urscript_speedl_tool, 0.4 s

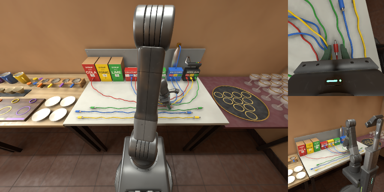R 196 581 458, 43 90 -6, -18 2 -98, 29. Base. Head 0 46. Camera 600, 0 72 70, 100 0 0

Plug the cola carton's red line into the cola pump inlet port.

speedl(in_tool([0.001, -0.001, -0.001, 0.00, -0.01, -0.01]), a=5)
rq_move(255)
set_base([0.000, 0.000, 0.000])
set_head([0.00, 0.00])
